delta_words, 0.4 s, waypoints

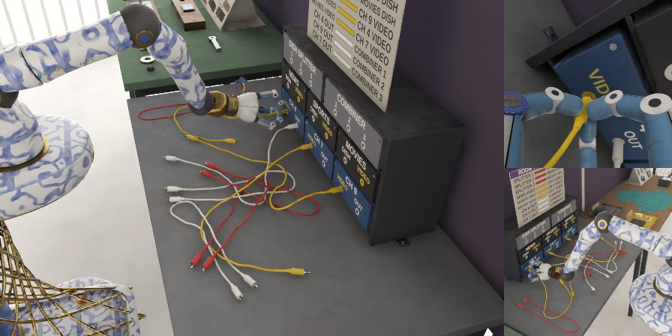R 84 757 1276, 92 28 28, 39 -49 -78, 8, tips 0 -14 131, 6 4 129, -13 7 132. Base. Camera 1628, 0 60 80, 100 1 0

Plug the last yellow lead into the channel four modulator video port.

R left 6 down 1 near 2 tipaway 0 open 3t500498500i501500499m498501500 B500500500
